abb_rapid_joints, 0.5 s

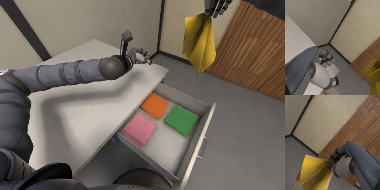R joints 111 25 -84 89 48 -90 73, 667 -114 1142, 42 -11 -90, 87 -23 43, 0, tips 16 45 122, 21 60 126, 4 60 125, -13 53 121, -28 55 109. L joints 77 50 -78 125 20 -62 146, 587 81 986, 51 -75 -42, -83 -56 0, 40, tips 15 -19 124, 21 -74 125, 4 -74 125, -13 -75 122, -27 -77 109. Torso joints 572. Base. Head 12 50. Camera 126 16 1279, 63 13 -77, 21 -98 0
T_ROB_R: MoveAbsJ [111.1,25.4,-83.8,88.5,47.7,-89.7,72.8], vmax, fine, tool0;
T_ROB_R: g_MoveTo 0.2;
T_ROB_R: Set_thumb [15.9,44.8,121.8];
T_ROB_R: Set_index [21.0,59.8,126.2];
T_ROB_R: Set_middle [4.0,60.1,125.2];
T_ROB_R: Set_ring [-12.7,52.7,121.1];
T_ROB_R: Set_little [-28.1,54.7,109.2];
T_ROB_L: MoveAbsJ [76.8,50.0,-78.4,124.9,19.8,-62.0,146.2], vmax, fine, tool0;
T_ROB_L: g_MoveTo 39.6;
T_ROB_L: Set_thumb [14.7,-19.5,124.1];
T_ROB_L: Set_index [21.0,-74.1,125.2];
T_ROB_L: Set_middle [3.7,-74.1,125.1];
T_ROB_L: Set_ring [-13.0,-74.6,121.9];
T_ROB_L: Set_little [-27.4,-76.6,109.5];
Set_torso [572.2];
Set_base [0.0,0.0,0.0];
Set_head [12.0,49.9];

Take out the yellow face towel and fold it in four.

T_ROB_R: MoveAbsJ [111.2,25.3,-83.8,88.4,47.7,-89.8,72.8], vmax, fine, tool0;
T_ROB_R: Set_thumb [18.8,68.8,109.1];
T_ROB_R: Set_index [20.1,40.5,118.6];
T_ROB_R: Set_middle [4.8,51.4,121.3];
T_ROB_R: Set_little [-28.0,54.7,109.2];
T_ROB_L: MoveAbsJ [76.7,50.2,-78.3,125.1,19.7,-61.9,146.2], vmax, fine, tool0;
T_ROB_L: g_MoveTo 39.8;
T_ROB_L: Set_thumb [14.8,-19.3,124.1];
T_ROB_L: Set_index [21.0,-73.8,125.2];
T_ROB_L: Set_middle [3.8,-73.3,125.0];
T_ROB_L: Set_ring [-12.9,-73.9,121.9];
T_ROB_L: Set_little [-27.4,-76.8,109.4];
Set_base [0.0,0.0,15.9];
